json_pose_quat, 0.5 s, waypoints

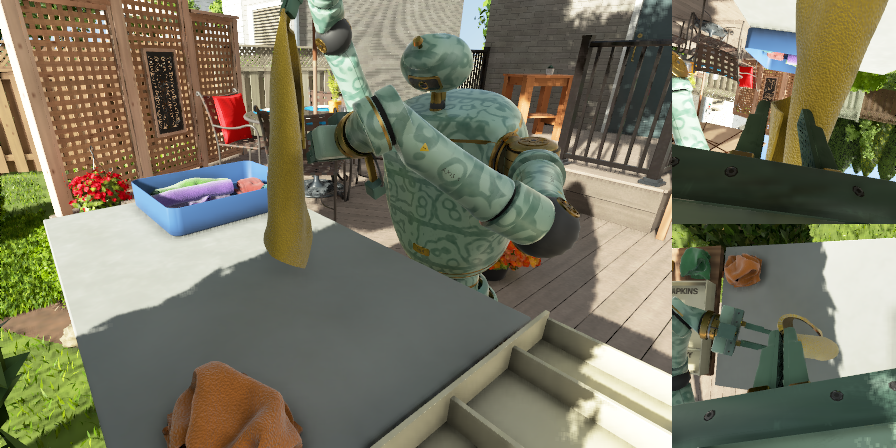R 560 -32 1310, 50 21 -84, 27 -96 -8, 3. L 559 61 1070, -18 -89 -41, 98 -20 1, 30. Base. Camera 975 620 1232, -58 -72 -39, -78 62 1
{"right": {"position": [0.560, -0.032, 1.310], "rotation": [0.076, -0.952, -0.119, -0.271], "gripper": 0.003}, "left": {"position": [0.559, 0.061, 1.070], "rotation": [0.347, 0.654, 0.529, -0.415], "gripper": 0.030}, "base": [0.000, 0.000, 0.000]}

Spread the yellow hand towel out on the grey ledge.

{"right": {"rotation": [0.076, -0.952, -0.120, -0.272], "gripper": 0.000}}
